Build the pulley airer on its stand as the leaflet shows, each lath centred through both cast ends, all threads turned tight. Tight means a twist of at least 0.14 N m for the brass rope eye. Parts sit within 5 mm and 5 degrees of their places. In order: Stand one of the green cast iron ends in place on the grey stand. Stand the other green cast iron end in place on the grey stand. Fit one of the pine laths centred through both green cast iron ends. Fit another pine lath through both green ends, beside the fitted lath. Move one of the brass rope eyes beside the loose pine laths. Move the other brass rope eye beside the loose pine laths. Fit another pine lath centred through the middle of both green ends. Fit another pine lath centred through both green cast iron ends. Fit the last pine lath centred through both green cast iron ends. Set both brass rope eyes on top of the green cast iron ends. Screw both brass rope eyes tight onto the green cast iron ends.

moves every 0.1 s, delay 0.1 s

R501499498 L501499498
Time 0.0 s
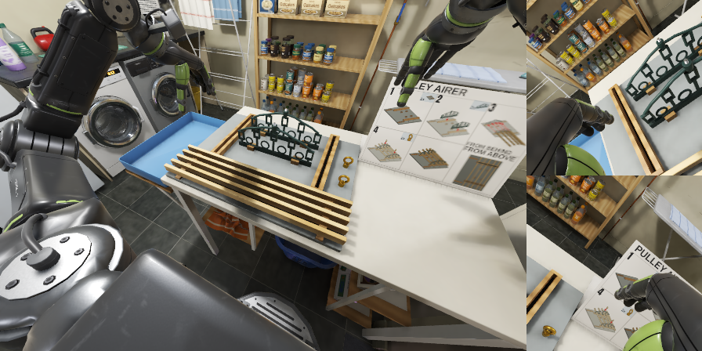C548 R575541352500600500545500590096t515488623i521606624m504606625r487607622l472604602e597531271 L455555370500600499456500410096t515512623i521394624m504394625r487393622l472396602e394554316 E527548

R501496498 L501496498
R500489498e499491501 L500489499e500491500
R500481499e499482501 L500480499e499481499
R500474499e499476501 L501474498e500476500
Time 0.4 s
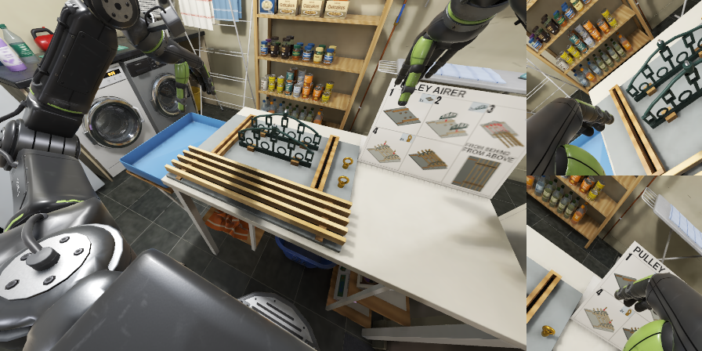C548 R575540352500600500544500590096t515488623i521606624m504606625r487607622l472604602e597531271 L455555370500600499456499410096t515512623i521394624m504394625r487393622l472396602e395554316 E527548

R501473498e498475501 L501473498e502477502
R500473498e498475500 L501473499e502477502
R500478499e499478500 L500477499e500479500
R500485499e501484500 L500485498e497482497
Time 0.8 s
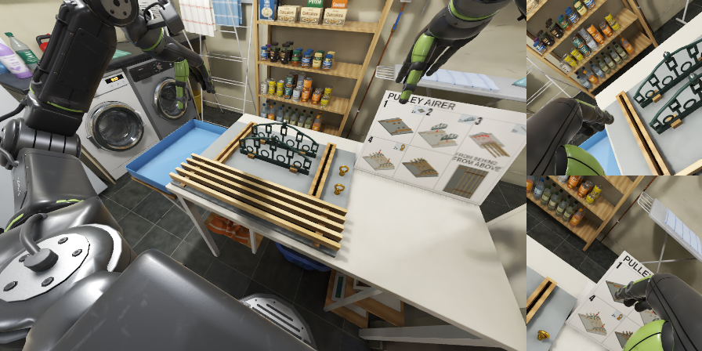C548 R575539352500600500545500590096t515488623i521606624m504606625r487607622l472604602e596530271 L455554370500600499455499410096t515512623i521394624m504394625r487393622l472396602e395554317 E527548

L500493498e497490497
R501499498
hold
hold
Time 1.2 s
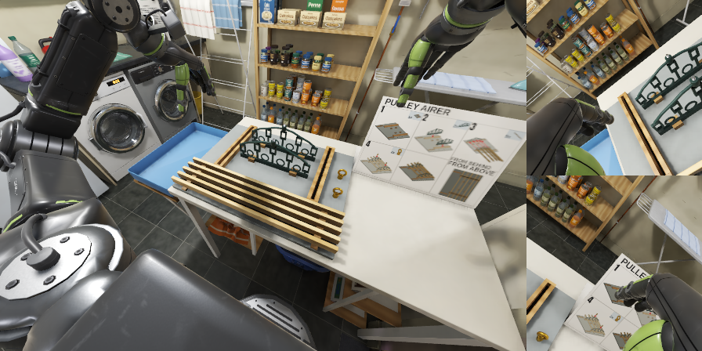C548 R575541352500600500545500590096t515488623i521606624m504606625r487607622l472604602e597531271 L454555369500600499456499410096t515512623i521394624m504394625r487393622l472396602e394554316 E527548

hold
B500501500
B503507500
B507517500
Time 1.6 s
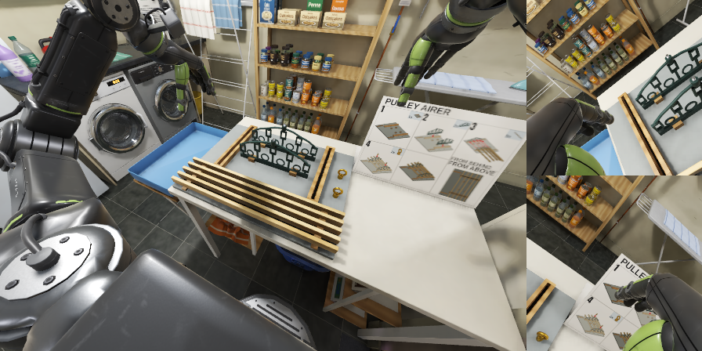C548 R574541352500600500545500590096t515488623i521606624m504606625r487607622l472604602e596531272 L454555370500600500455500410096t515512623i521394624m504394625r487393622l472396602e394554317 E527548

B510528500
B514537500
B517545501
B519551501
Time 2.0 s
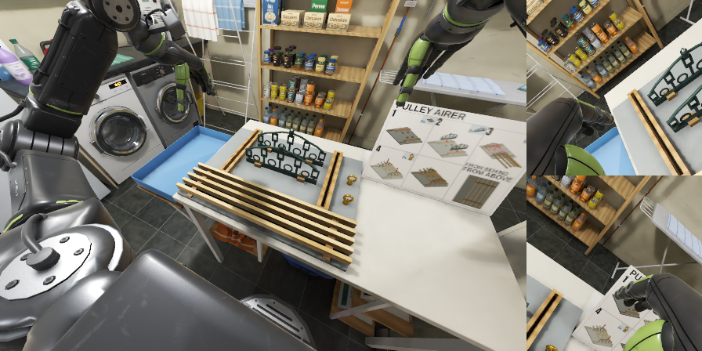C548 R574541352500600500544500590096t515488623i521606624m504606625r487607622l472604602e596531272 L454555370500600499456499410096t515512623i521394624m504394625r487393622l472396602e394554317 E527548

B520554501
B521555500
B520554500
B519551500
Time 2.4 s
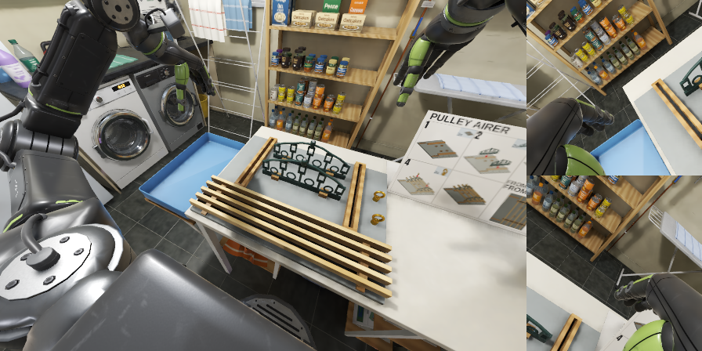C548 R574541352500600500545500590096t515488623i521606624m504606625r487607622l472604602e597530271 L454555369500600499456499410096t515512623i521394624m504394625r487393622l472396602e395554315 E527548

B517546501
B514538501
B511529500
B507519500
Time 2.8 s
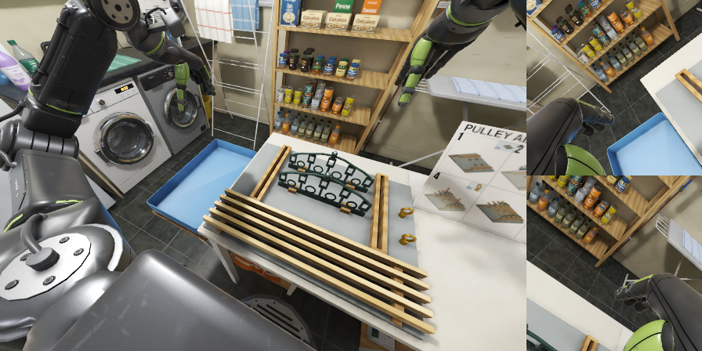C548 R575541351501600500545500590096t515488623i521606624m504606625r487607622l472604602e599531270 L455555369500600499456499410096t515512623i521394624m504394625r487393622l472396602e396554315 E527548

B503508500
hold
hold
hold
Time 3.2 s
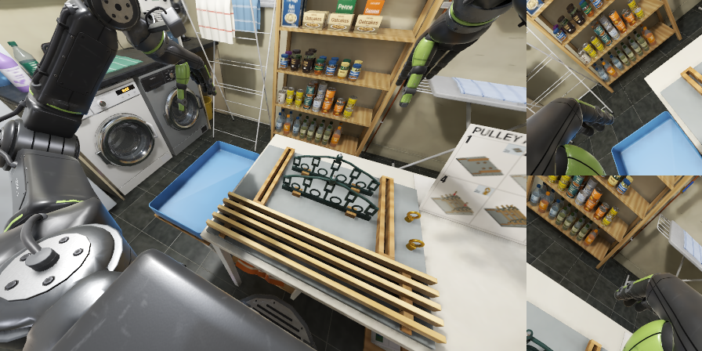C548 R575541351500600500545500590096t515488623i521606624m504606625r487607622l472604602e598531270 L455555369500600499455499410096t515512623i521394624m504394625r487393622l472396602e395554316 E527548

hold
hold
hold
hold
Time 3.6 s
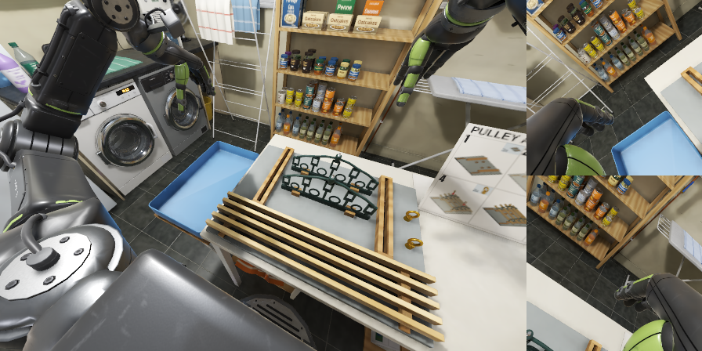C548 R574541352500600500544500590096t515488623i521606624m504606625r487607622l472604602e597530271 L454555370500600499456499410096t515512623i521394624m504394625r487393622l472396602e395554315 E527548

hold
hold
E499500
E483501
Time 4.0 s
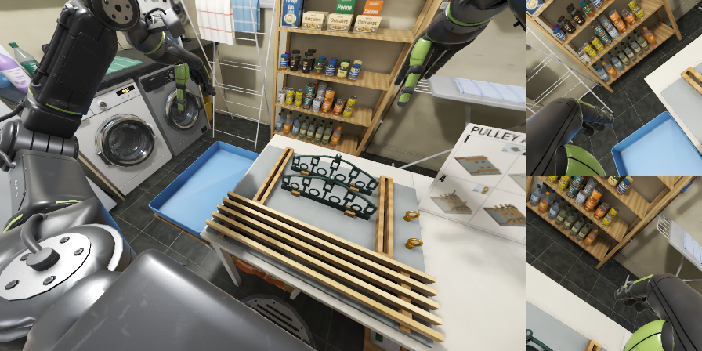C548 R574541352500600500544500590096t515488623i521606624m504606625r487607622l472604602e597531271 L454555369500600499456499410096t515512623i521394624m504394625r487393622l472396602e394554316 E527548

E456503
E426505
E409507
E413507
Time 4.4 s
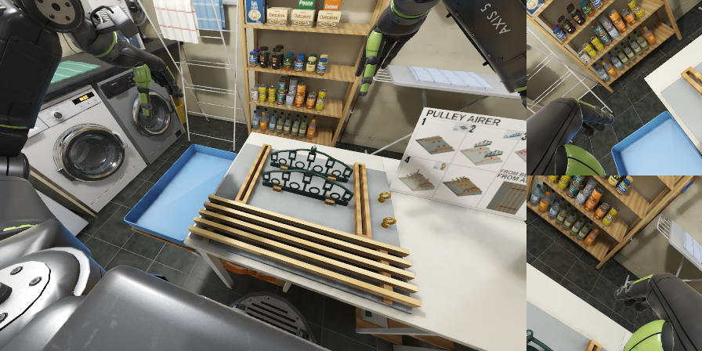C549 R543541367500600500521500598096t515488623i521606624m504606625r487607622l472604602e585530294 L422555355500600499479499402096t515512623i521394624m504394625r487393622l472396602e377554288 E512549

E438505
hold
hold
hold
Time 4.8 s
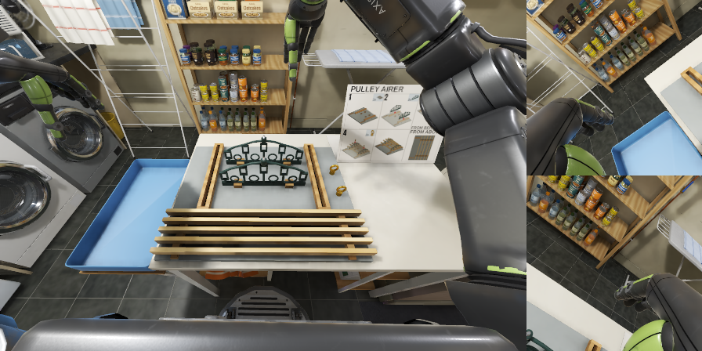C550 R514540374500600500500500600096t515488623i521606624m504606625r487607622l472604602e570530311 L398554336500600499500499400096t515512623i521394624m504394625r487393622l472396602e368553261 E500550

hold
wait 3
R500499499
R498500499500500502500
R495501499500500504500e500500500
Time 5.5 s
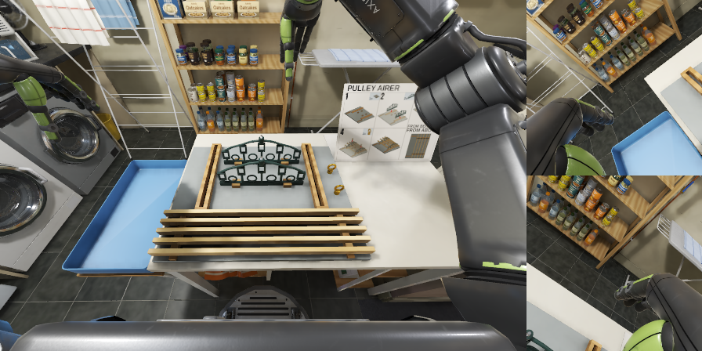C550 R512540374499600500500500600096t515488623i521606624m504606625r487607622l472604602e569530312 L398554336500600499500499400096t515512623i521394624m504394625r487393622l472396602e368553261 E500550

R491502500500500506500e501499499
R487503500499500509500e501499499
R483505500498501512500e500499500
R479505500498502515500e500498500
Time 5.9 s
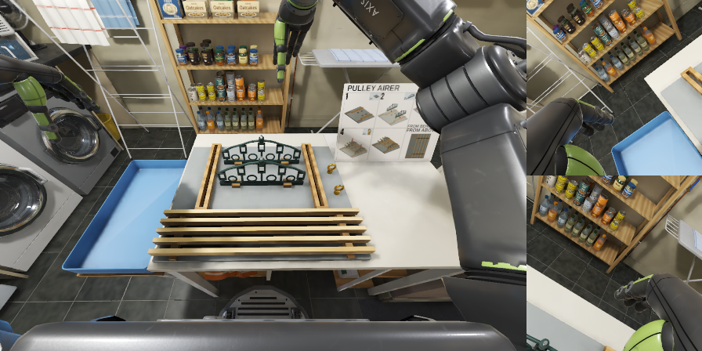C550 R506542374487599499500501600096t515488623i521606624m504606625r487607622l472604602e570530312 L398554336500600499500499400096t515512623i521394624m504394625r487393622l472396602e368553261 E500550

R476505499497502517500e502500499
R474505498495503519500e502500499
R472504497494504522500e503500499
R471502497492506525500e503499499
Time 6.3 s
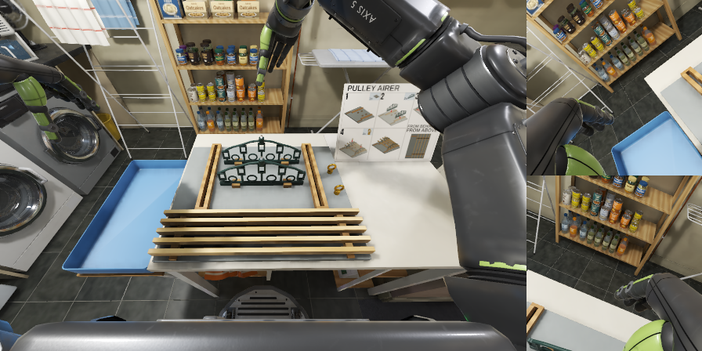C550 R493545374460591493503509600096t515488623i521606624m504606625r487607622l472604602e571529311 L398555336500600499500499400096t515512623i521394624m504394625r487393622l472396602e368553261 E500550

R471500497489507528500e503499499
R471497498487509530500e503498499
R473495500484511532500e504499498
R476492502481514535500e504499499
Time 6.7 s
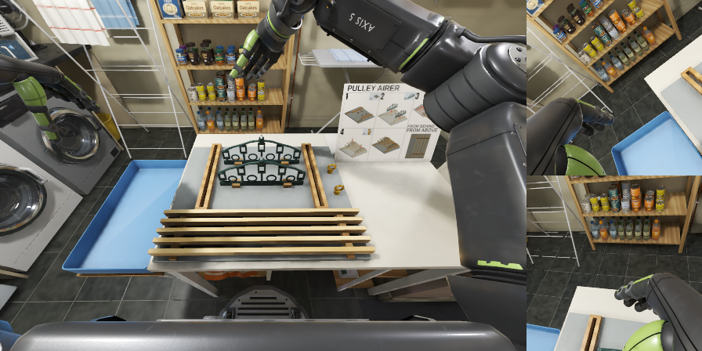C550 R479543373424564485507530595096t515488623i521606624m504606625r487607622l472604602e572528311 L398555336500600499500499400096t515512623i521394624m504394625r487393622l472396602e368553261 E500550

R479489505478516537500e504501499
R481486506474516540500e504506501
R482486505468516545500e504514503
R483487502461515549500e505524505
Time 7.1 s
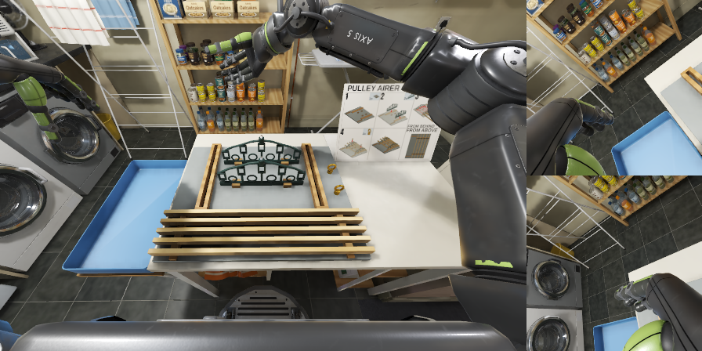C550 R469536376400505493498567574096t515488623i521606624m504606625r487607622l472604602e574531311 L398554336500600499500499400096t515512623i521394624m504394625r487393622l472396602e368553261 E500550

R487488499456513551500e505535507
R494487499452511553500
R503485501450509553500
R511483505449508553500
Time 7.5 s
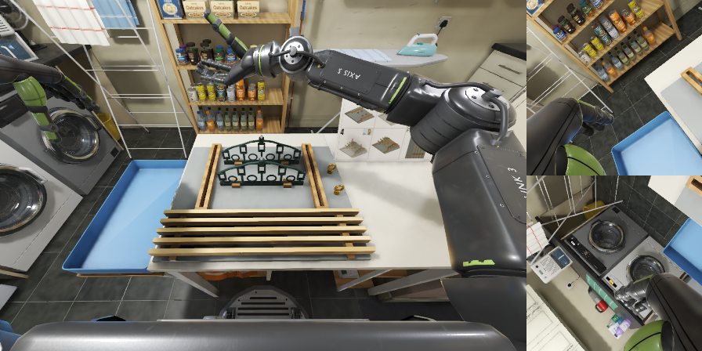C550 R466528378425441531445581522096t515488623i521606624m504606625r487607622l472604602e577545313 L398555336500600499500499400096t515512623i521394624m504394625r487393622l472396602e368553261 E500550

R517484507449507552500
R521488508451507549500e501517500 Le500500501
R523494508453507546500e502510500
R523502506455507545500e501507500
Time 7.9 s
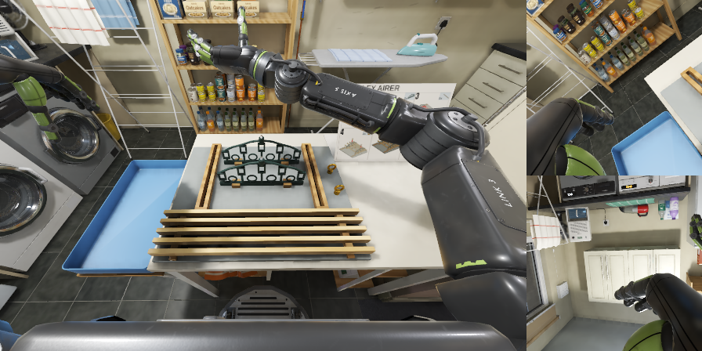C550 R476524384477448582404525488096t515488623i521606624m504606625r487607622l472604602e578552313 L398555336500600499500499400096t515512623i521394624m504394625r487393622l472396602e368553261 E500550

R523512503456507543500e501506500
R522520500457508541500e501505500
R520526496459509539500e500505500
R518531492460510537500e500504500
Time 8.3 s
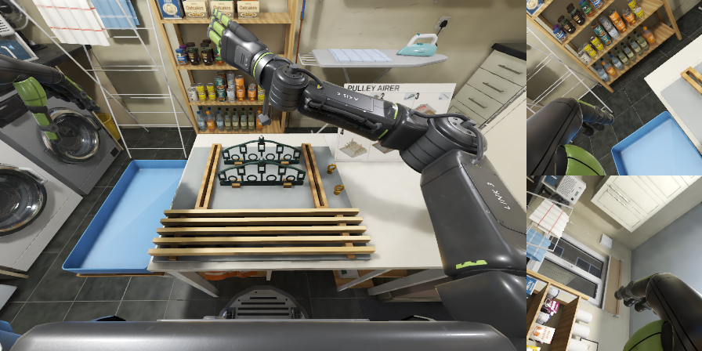C550 R486534386503504600408460505096t515488623i521606624m504606625r487607622l472604602e578554313 L398554336500600499500499400096t515512623i521394624m504394625r487393622l472396602e368553261 E500550

R517533487463512534500e500503500
R516535483465513530500e500503500
R515535479467514527500e500500500
R514533477470515524500e501499500
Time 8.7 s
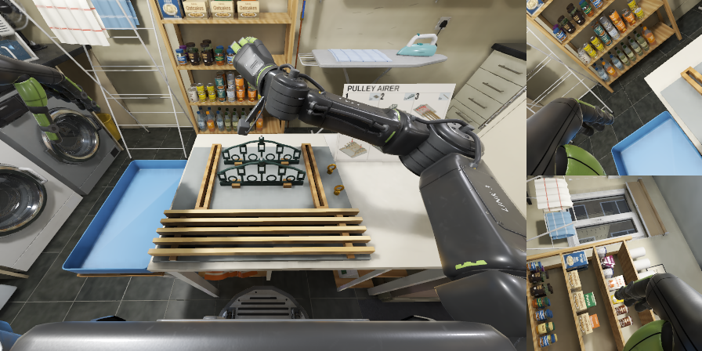C550 R492552379505557582438437548096t515488623i521606624m504606625r487607622l472604602e579556313 L398555336500600499500499400096t515512623i521394624m504394625r487393622l472396602e368553261 E500550

R514531475473516521500e500502500
R514529474475516517500e500504500
R514525474478515514500e499501500 Le499501502
R513522475481515511500e498500501
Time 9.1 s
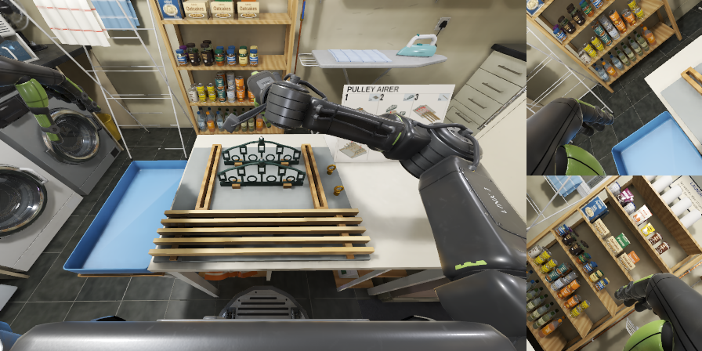C550 R497565368502582558466446577096t515488623i521606624m504606625r487607622l472604602e580557312 L398555336500600499500499400096t515512623i521394624m504394625r487393622l472396602e368554260 E500550

R513518476484514509500e500500500
R512514478486512507500e499500500 Le499498500
R511512480488511505500e500500500
R510512483490509503500e498502501 Le502503501
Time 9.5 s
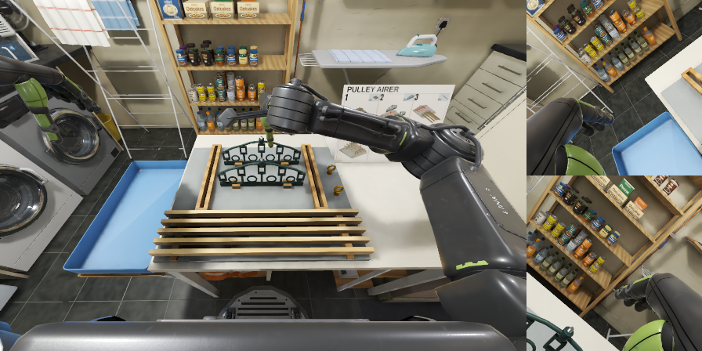C550 R503575357500594535491465593096t515488623i521606624m504606625r487607622l472604602e580558312 L398555336500600499500499400096t515512623i521394624m504394625r487393622l472396602e368554260 E500550

R507505487494507502500e498499501
R506506490495506501500e498502501
R504501493497503501500e500499500
Le500500500
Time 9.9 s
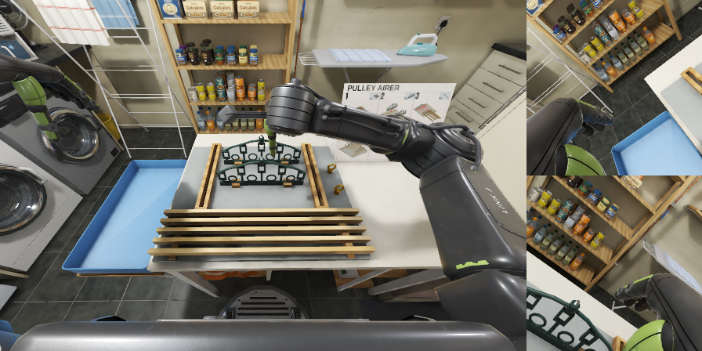C550 R505577353500596528499472596096t515488623i521606624m504606625r487607622l472604602e580558312 L398555336500600499500499400096t515512623i521394624m504394625r487393622l472396602e368553261 E500550

hold
R501499499500501500500
hold
R501499499500500500500t500501500i500499500m500499500r500499500l500499500 Lt500499500i500501500m500501500r500501500l500501500
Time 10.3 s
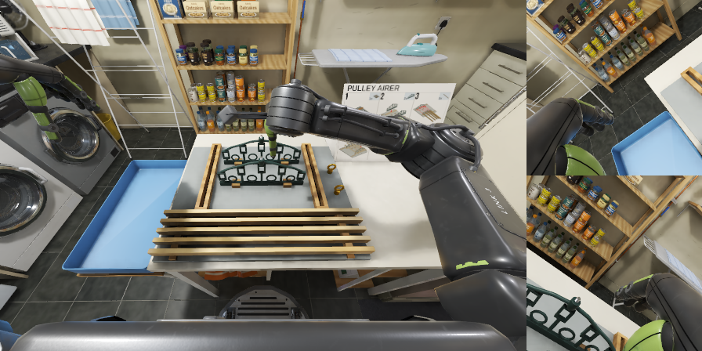C550 R505577353500596528500472596096t515488623i521606624m504606625r487607622l472604602e580557312 L398554336500600499500499400096t515512623i521394624m504394625r487393622l472396602e368553261 E500550

R498504499t500512501i500488501m500488500r500488500l500491505 L505502502501500500500t500489501i500512501m500512500r500512500l500509505
R493512498t500511501i500487501 L510506507502500500500i500513501l500508504
R487523498t500515501i500487501m500488500r500489500 L519512516504500500500t500485501i500513501m500512500r500512500
R484532498t500513500i500488500m500488500r500488500l501490503 L529519525506500500500t500487500i500512500m500512500r500512500l501510504
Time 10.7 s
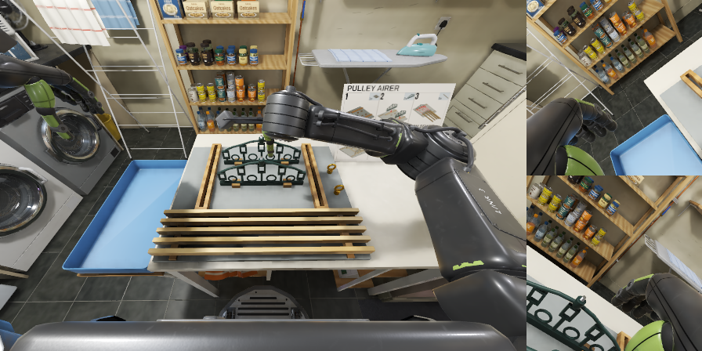C550 R503580352500596527500473596081t515499624i521594625m504596625r488596622l472597606e578559313 L400557338500600501500501400081t515502624i521407625m504405625r488404622l472404607e368554262 E500550

R487530498t500513500i500489500m500488500r500488500l501489502e491515501 L536525531508500500500t500487500i500511500m500512500r500512500l500513502
R493521498t500512500i500490500m500488500r500488500l500488501e494509500 L540527533509500500500t500488500i500510500m500512500r500512500l500513501
R499510498t500511500i500489500m500488500r500488500l500491500e498504500 L542527534509500500500t500488500i500511500m500512500r500512500l500510500
R501503499t500510500i500490500m500488500r500489500l500490500 L542527534509500500500t500490500i500510500m500511500r500511500l500508499
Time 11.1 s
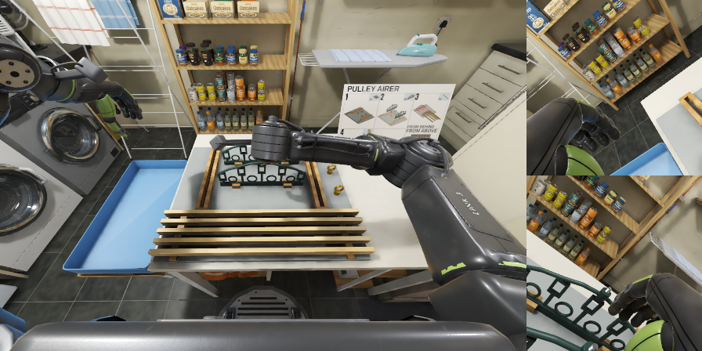C550 R498592352500596527500473596049t515516625i521578626m504579625r488580622l473581609e574565313 L418570354500599514500514401048t515485624i521422626m504421625r488421622l473421609e373561273 E500550

R501499499t500502500i500497500m500499500r500494500l500494500 L540527534509500500500t500497500i500506500m500505500r500505500l500504500
Rt501513498i500492499m500496499r500496500l500495500 L537526532509500500500t500498500i500503500m500504500r500504500l500503500
Rt500502499i500496499 L530521526507500500500t500501500i500502500m500501500
Rt501512497i500491498m500494499 L521514518505500500500t500494499i500505499m500503499
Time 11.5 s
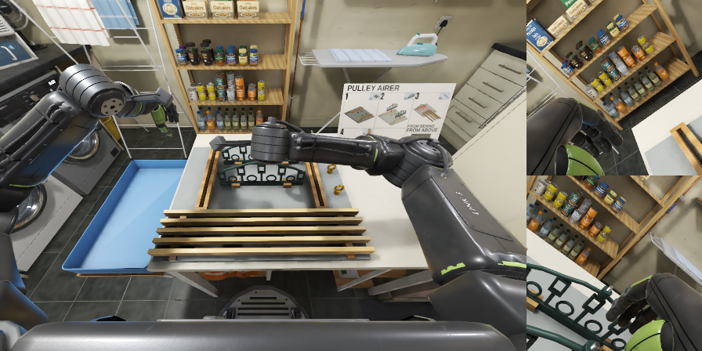C550 R498592352500596527500473596030t516526623i521569625m504573625r488572622l473574609e574565313 L433580368500597525500525403037t515480624i521428626m504428625r488428622l473426609e381569284 E500550

Rt499496501i500502501m500501501 L512507509t500499500i500501500m500501500
Ri500503501m500500501 L505501502502500500500t500494499i500502499m500502499
Lt500501500i500498500m500500501
hold
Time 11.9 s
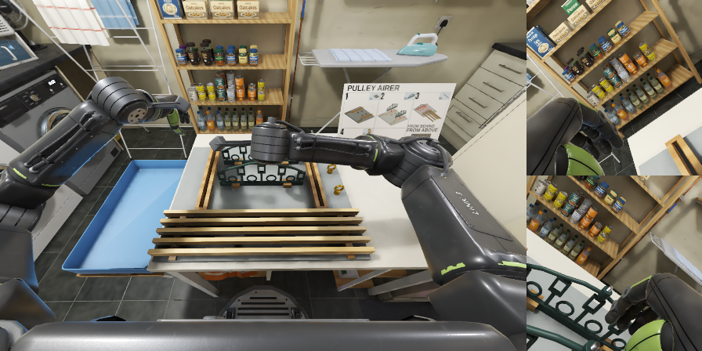C550 R498592352500596527500473596033t515523624i521571626m504572625r488572622l473574609e574565313 L436582371500596528500528404031t515476624i521431625m504430625r488428622l473426609e383571285 E500550

L501499499
hold
hold
R502499499 L502498498
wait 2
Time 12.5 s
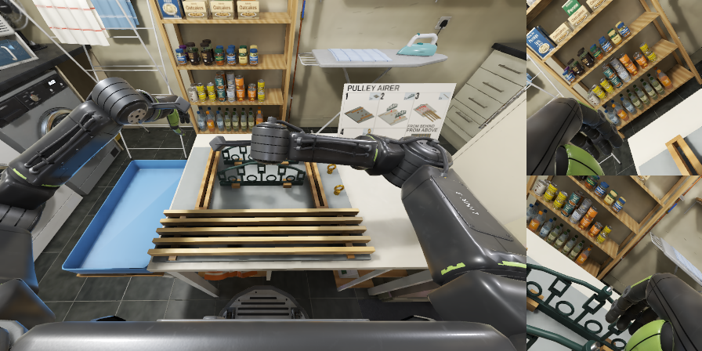C550 R498592352500596527500473596034t515522624i521571626m504571625r488572622l473574609e574565313 L436583371500596528500528404034t515478624i521429625m504429626r488428622l473426609e383571285 E500550

hold
R500504498
R499511498500499501500
R498519497
R499524497501499500500
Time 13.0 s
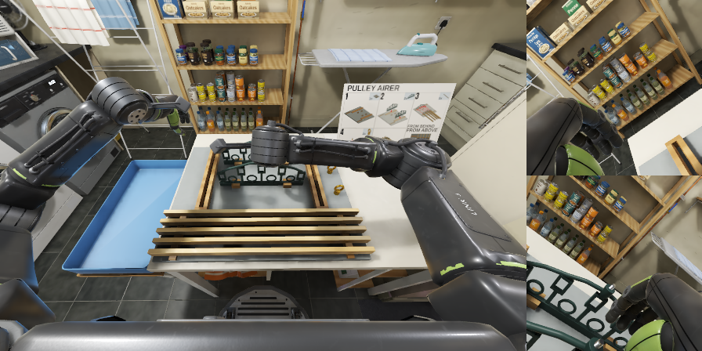C550 R497595352499596527499473596034t515522624i521571626m504571625r488572622l473574609e574568312 L436582371500596528500528404034t515478624i521429625m504429626r488428622l473426609e383571286 E500550

R499526498
R500525499t500506500i500494500m500495500r500495500l500496500
R501520499e501507498
R501513499i500494500m500494500r500495500l500496500e502503499
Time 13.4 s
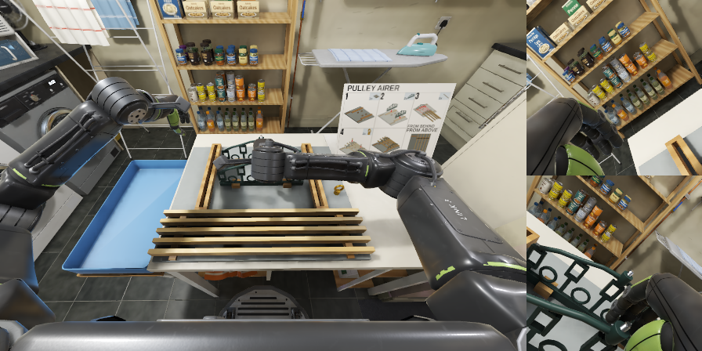C550 R496606351499596528498472596029t515525624i521568626m504569626r488569622l473572609e575573311 L436582371500596528500528404034t515478624i521429625m504429626r488428622l473426609e383571286 E500550

R502506499t500505500i500494500m500494500r500495500l500495500e501503499
Rt500504500i500494500m500494500r500495500l500495500
R501499499t500504500i500494500m500494500r500495500l500495500
Rt500505500i500494500m500494500r500494500l500494500
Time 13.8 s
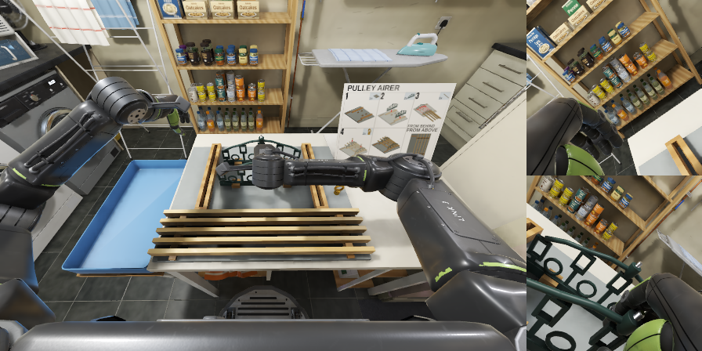C550 R497609351499596528498472596015t515531624i521561626m504562626r488563622l472566610e575574311 L436582371500596528500528404034t515478624i521429625m504429626r488428622l473426609e383571286 E500550

Ri500494500m500494500r500495500l500494500
Rt500505500i500499500m500494500r500494500l500494500
Rt500505500m500494500r500494500l500494500
Rt500505500r500494500l500494500
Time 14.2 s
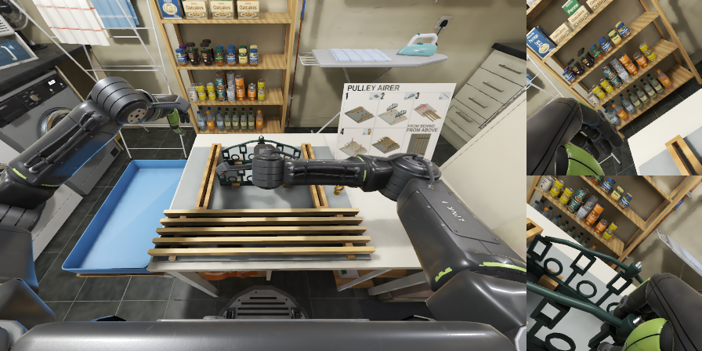C550 R497609351499596528498472596005t515536625i521556626m504555626r488556622l472559610e575574311 L436582371500596528500528404034t515478624i521429625m504429626r488428622l473426609e383571286 E500550

Rt500505500m500499499
Ri500498499m500497498r500495500l500495500
Rt501508497i500494498m500496498l501495500
Rt502514494i499491497m500494498l501498499
